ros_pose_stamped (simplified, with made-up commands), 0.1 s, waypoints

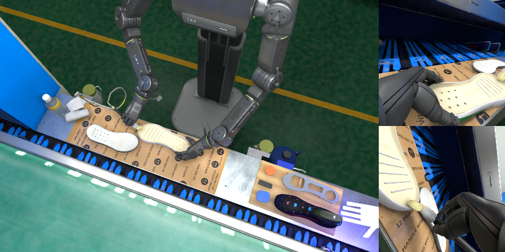R 430 -253 70, 28 -47 -84, 96 19 21, 10, tips 13 29 105, 18 52 105, 4 50 105, -10 47 102, -23 47 92. L 449 3 26, -13 -75 -65, -98 18 -1, 70, tips 14 2 105, 18 -79 106, 3 -81 106, -10 -80 102, -24 -79 90. Base. Camera 781 188 1252, -33 -14 -93, -34 94 -2
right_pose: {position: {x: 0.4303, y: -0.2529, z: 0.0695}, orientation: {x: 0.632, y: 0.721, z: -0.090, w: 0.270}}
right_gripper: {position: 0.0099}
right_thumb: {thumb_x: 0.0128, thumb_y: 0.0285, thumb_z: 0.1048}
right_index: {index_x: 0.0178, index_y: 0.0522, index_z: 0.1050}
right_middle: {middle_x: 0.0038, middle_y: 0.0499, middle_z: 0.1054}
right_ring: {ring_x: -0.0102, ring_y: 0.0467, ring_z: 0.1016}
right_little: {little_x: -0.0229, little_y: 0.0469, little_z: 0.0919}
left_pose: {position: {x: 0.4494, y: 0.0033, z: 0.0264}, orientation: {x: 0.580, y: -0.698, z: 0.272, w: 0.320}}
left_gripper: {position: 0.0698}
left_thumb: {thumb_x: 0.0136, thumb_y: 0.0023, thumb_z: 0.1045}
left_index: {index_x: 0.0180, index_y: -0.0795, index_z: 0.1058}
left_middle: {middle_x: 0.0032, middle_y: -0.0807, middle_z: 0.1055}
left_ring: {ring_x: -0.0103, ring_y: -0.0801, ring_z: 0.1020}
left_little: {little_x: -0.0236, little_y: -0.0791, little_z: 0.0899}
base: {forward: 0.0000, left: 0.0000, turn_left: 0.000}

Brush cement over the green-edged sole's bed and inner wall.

right_pose: {position: {x: 0.4111, y: -0.2440, z: 0.0695}, orientation: {x: 0.633, y: 0.720, z: -0.091, w: 0.271}}
right_gripper: {position: 0.0000}
right_thumb: {thumb_x: 0.0090, thumb_y: 0.0484, thumb_z: 0.0969}
right_index: {index_x: 0.0174, index_y: 0.0391, index_z: 0.1002}
right_middle: {middle_x: 0.0031, middle_y: 0.0469, middle_z: 0.1037}
right_ring: {ring_x: -0.0097, ring_y: 0.0417, ring_z: 0.0992}
right_little: {little_x: -0.0229, little_y: 0.0468, little_z: 0.0918}
left_pose: {position: {x: 0.4491, y: 0.0033, z: 0.0261}, orientation: {x: 0.580, y: -0.696, z: 0.271, w: 0.325}}
left_gripper: {position: 0.0544}
left_thumb: {thumb_x: 0.0134, thumb_y: -0.0140, thumb_z: 0.1055}
left_index: {index_x: 0.0179, index_y: -0.0718, index_z: 0.1066}
left_middle: {middle_x: 0.0029, middle_y: -0.0766, middle_z: 0.1055}
left_ring: {ring_x: -0.0106, ring_y: -0.0782, ring_z: 0.1022}
left_little: {little_x: -0.0265, little_y: -0.0780, little_z: 0.0904}
base: {forward: 0.0002, left: 0.0002, turn_left: 0.000}
